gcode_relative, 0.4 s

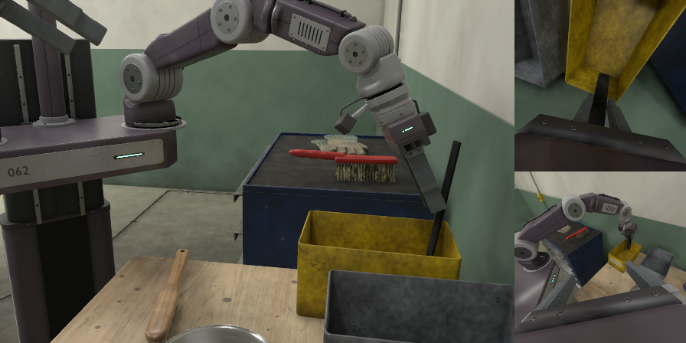R 404 -54 424, 2 82 -57, 99 7 13, 110. L 647 408 175, 37 26 -89, -75 65 -12, 31. Camera 1086 -237 432, -79 55 -28, 57 82 0

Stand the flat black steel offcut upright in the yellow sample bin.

T2 G91 G1 X10.1 Y2.2 Z-45.0 A6.0 B2.4 C-4.8 S0.4
